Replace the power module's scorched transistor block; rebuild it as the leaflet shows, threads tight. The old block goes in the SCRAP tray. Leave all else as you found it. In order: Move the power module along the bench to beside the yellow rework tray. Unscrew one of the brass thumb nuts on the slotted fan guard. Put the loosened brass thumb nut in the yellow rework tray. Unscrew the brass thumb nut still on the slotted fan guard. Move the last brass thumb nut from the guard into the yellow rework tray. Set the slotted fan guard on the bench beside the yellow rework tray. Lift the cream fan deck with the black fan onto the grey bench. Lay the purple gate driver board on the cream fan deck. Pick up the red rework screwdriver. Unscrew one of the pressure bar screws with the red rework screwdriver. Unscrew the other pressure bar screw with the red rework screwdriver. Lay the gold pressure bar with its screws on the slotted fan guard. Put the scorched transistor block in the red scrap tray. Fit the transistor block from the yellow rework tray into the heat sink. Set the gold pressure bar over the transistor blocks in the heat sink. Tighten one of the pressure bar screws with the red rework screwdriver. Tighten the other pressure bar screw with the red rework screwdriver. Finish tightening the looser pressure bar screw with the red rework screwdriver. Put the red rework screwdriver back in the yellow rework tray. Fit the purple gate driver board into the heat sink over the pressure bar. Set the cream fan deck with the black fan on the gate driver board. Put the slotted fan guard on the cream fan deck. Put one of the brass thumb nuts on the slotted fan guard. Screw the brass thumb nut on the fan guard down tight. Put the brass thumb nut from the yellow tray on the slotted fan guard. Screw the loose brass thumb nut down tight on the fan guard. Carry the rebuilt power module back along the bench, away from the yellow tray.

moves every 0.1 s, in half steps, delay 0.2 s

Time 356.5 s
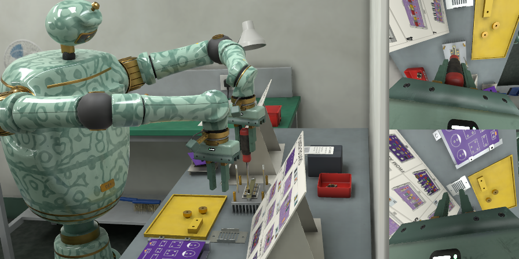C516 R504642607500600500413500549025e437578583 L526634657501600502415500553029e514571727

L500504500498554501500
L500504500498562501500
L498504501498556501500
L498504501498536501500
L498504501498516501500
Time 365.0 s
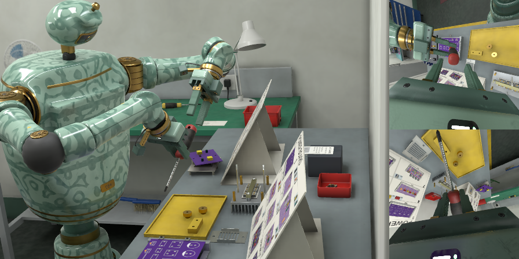C516 R480626635533581549417500555026e412590556 L491605650465576445531565569052e510586750

R477550571443494534500 L522532605566420499500
R477558571453488527500 L520534610561416497500
R481570571467478518500 L518536620555412494500
R485582565480468510500 L512540625545412492500
R487590560492462502500 L507544625531418491500
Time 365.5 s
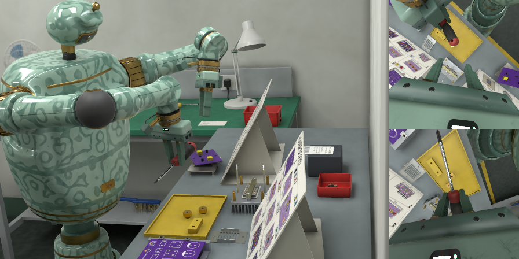C516 R475639653505600508414500552026e438576585 L497612677487597478471518594052e505576760

R490600547500468500500 L511548624522424494500
R492606530502478499500 L523550620513428496500
R496602515502488499500 L525552621508432498500
R498588505 L518552625506436499500e389550578
R498564501e497532504 L502552628504436498540e377552571
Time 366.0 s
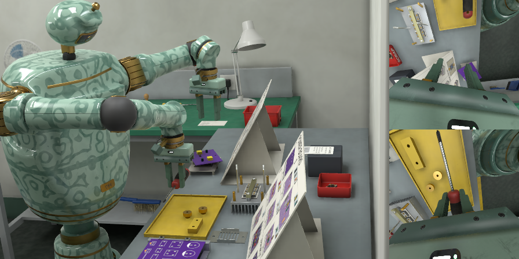C516 R472664666499600499404500528026e446587603 L501624709499600498415500553052e489582781

R500542500e495534503 L490552630502436499540e366552558
R498522501 L477554622502440499540e364546541
L466560610503444501525e369542528
R499500498502500499516 L464570582503458501500e392548510
L466580554503476501500e415552499
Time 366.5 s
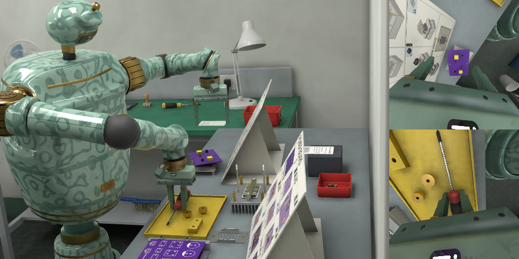C516 R472680667500600500403500526026e445598606 L502637742500600499400500499094e457595798

R500500500500500500500 L475578530502490499500e438550492
L482566518e457542490
L489544510
L494520505
hold
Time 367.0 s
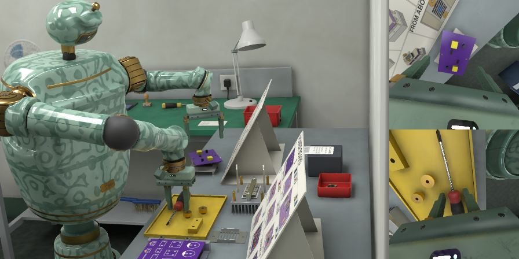C516 R472680667500600500403500526042e445598605 L495656755500600499402500478110e436607797

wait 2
L500500500
R500494500 L500502500
R500474500 L498516501e498498501
R500450500 L497532504500498500500e496494502
R500428500 L497540504e499490503
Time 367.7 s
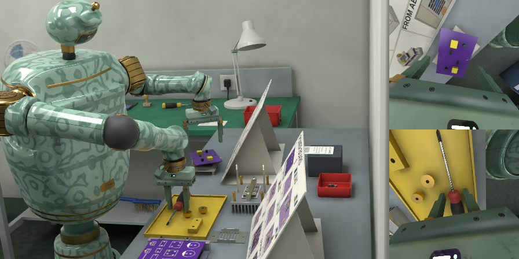C516 R472680667500600500403500526042e445598605 L495659755500600500402500478110e435609797

R500418500 L498538501e502490504
R499414498 L497530499e502490504
R497414495 L498522501e501494502
R494416483 L500512500
R488422470
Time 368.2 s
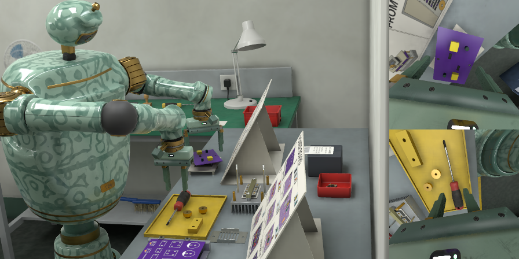C516 R472662667500600500403500526042e446587602 L494668756500600500403500477110e435607798

R480432445
R473448422
R465470401 L497498499
R461488392
R459498389
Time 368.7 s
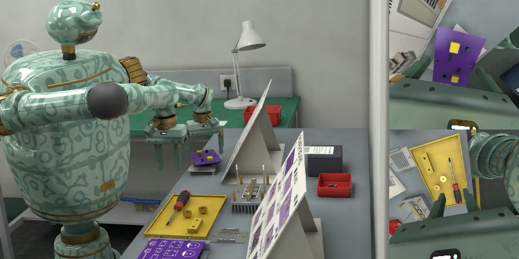C516 R468643656501600500403501526042e441574590 L494670756500600500403500477110e435606798

R459500389
R459500389
R463502396
R470502419
R479502443
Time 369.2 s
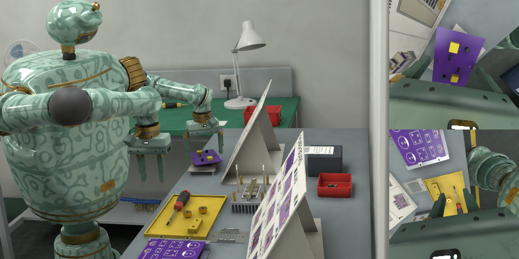C516 R458641628501600500403501526042e423570566 L494670756500600500403500477110e435606798

R488502470499500503500
R495500489
hold
hold
R500500500
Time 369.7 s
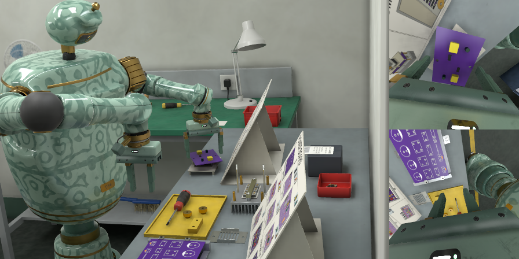C516 R454642615500600500403500526042e412569558 L494670756500600500403500477110e435606798

hold
L500498500
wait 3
L501508502
L499516503e507492501
L498518501e508488503
L498516501e508488503
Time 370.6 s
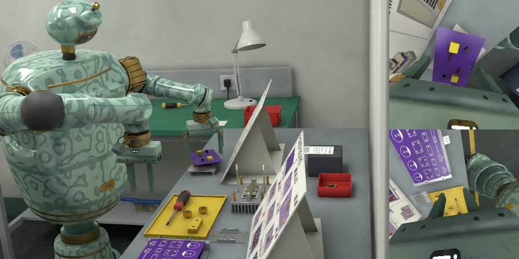C516 R454642615500600500403500526042e412569558 L494671756500600500403500477110e435606798

Le504496500
L500502500
hold
hold
L498500501500500500460
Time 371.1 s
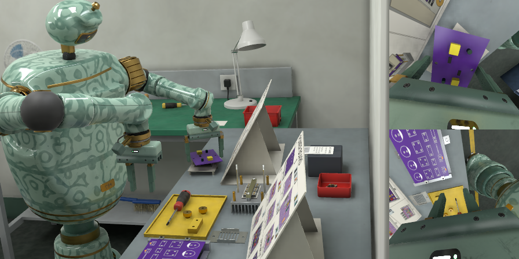C516 R454642615500600500403500526042e412569558 L494674756500600500403500477110e437605798

L498500501500500500460
L500500500500500500460
L500500500500500500490
L500484500500500500490
L500458500500500500490e498480505
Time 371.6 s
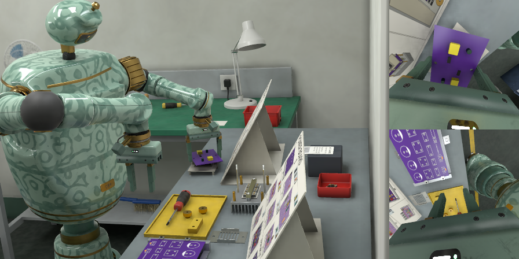C516 R454642615500600500403500526042e412569558 L494674756500600500403500477097e436605798

L500430500e498474505
L499414498e500462509
L507410492e518458509
Re498508496 L519414480e537456507
L532428456e570460502
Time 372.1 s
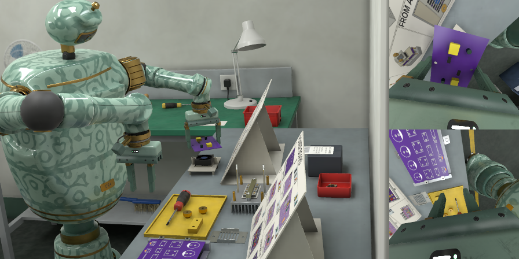C516 R454642615500600500403500526042e412569558 L494659756500600500403500477097e436599799

L541450420e609464491
L543470388e641470474
L534484368500500500500e653476454
L520490357499502498500e654480437
L504492353499504498500
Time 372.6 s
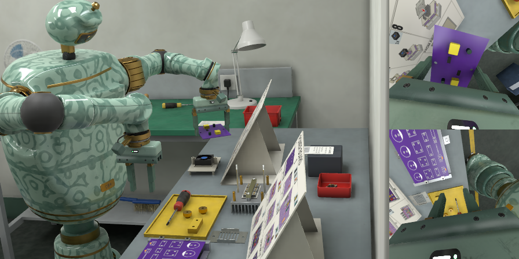C516 R454642615500600500403500526042e412570558 L503645737499600500403500477097e458589798

L489494359499506498500
L476496367497508499500
L481498378497512499500e596482396
L501500384498516501500
L527502387498520501500
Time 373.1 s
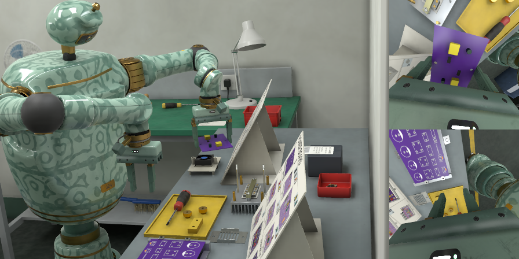C516 R454642615500600500403500526042e412570558 L501644701500600501402500482097e494585776

L547504386498524501500
L559504389497528499500
L566504388497530499500
L567506392497530499500
L568506393496528497500
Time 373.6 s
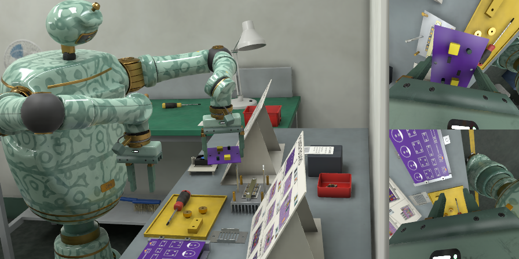C516 R454642615500600500403500526042e412570558 L511645672499600501400499503097e512582746

L555514416498522496500
L534526450498514496500
L517526481
L509514496
L503502501499502498500
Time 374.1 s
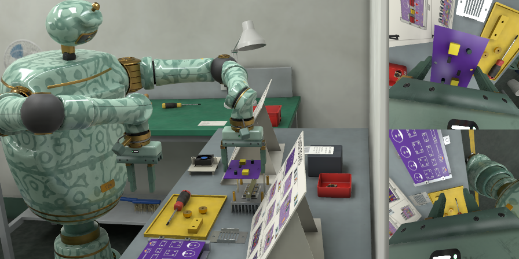C516 R454642615500600500403500526042e412570558 L523649651499600501402499522097e515587723

hold
L500498500500500500500
hold
hold
hold
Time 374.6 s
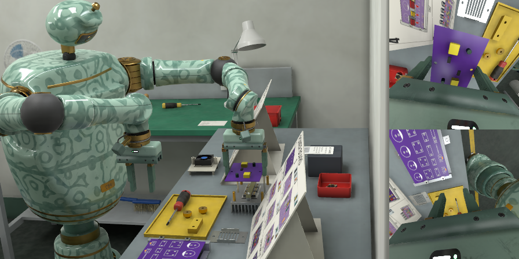C516 R454642615500600500403500526042e412570558 L524650650500600500403500523097e515588722

L503500521
L508500543
L513502563
L514502571
L513502567
L510500557
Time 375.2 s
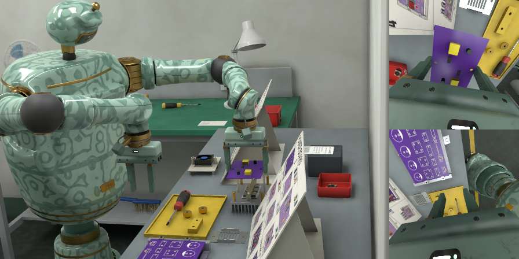C516 R454642615500600500403500526042e412570558 L526650658500600500403500523097e515588730

L507502541
L504502527
L502500513
hold
L498502501
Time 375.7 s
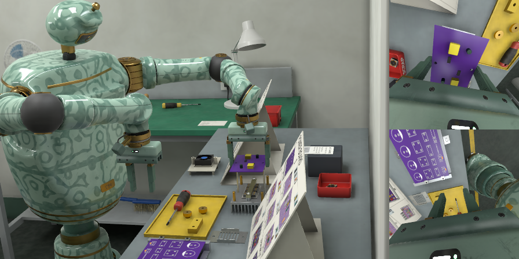C516 R454642615500600500403500526042e412570558 L528651671500600500403500523097e513589742

L498508501
L500510500
L500510500
hold
hold
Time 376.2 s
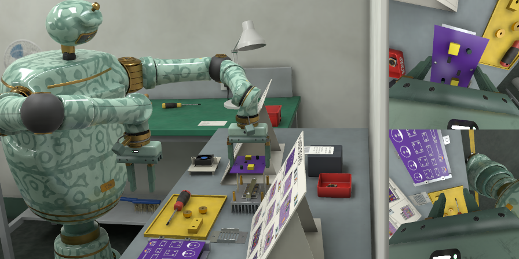C516 R454642615500600500403500526042e412570558 L529652671500600500403500523097e513589742

hold
L498514501
L498530501
L498540501
L498540501
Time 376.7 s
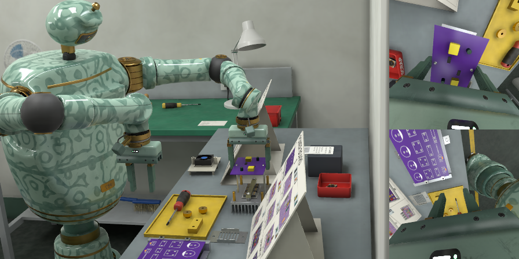C516 R454642615500600500403500526042e412570558 L529654671500600500403500523097e513590742

L498538501
L498536501
L498528501
L498520501
hold
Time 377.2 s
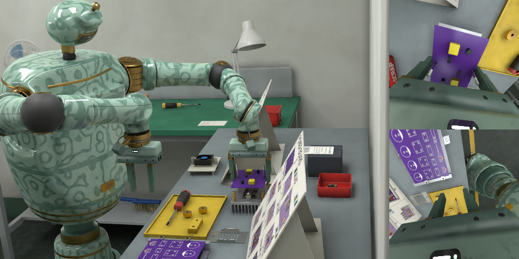C516 R454642615500600500403500526042e412570558 L529665671500600500403500523097e512595741

L498502501500500500513
hold
hold
hold
hold
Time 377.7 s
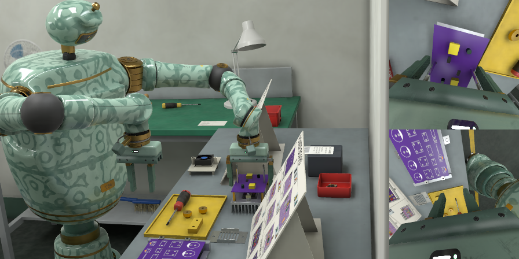C516 R454642615500600500403500526042e412570558 L528668671500600500403500523110e512597741

hold
L500472500
L500444500
L500422500
L500412500
L498406501e502448504
L492412506
